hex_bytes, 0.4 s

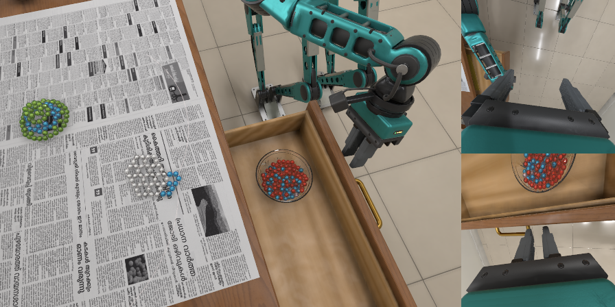R 243 542 239, -12 94 -33, -31 28 91, 21. L 348 199 467, 0 100 0, 96 0 28, 94. Camera 1253, 0 91 41, 100 0 0

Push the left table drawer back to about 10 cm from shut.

9B081585A800800801C818017FD800800800801000
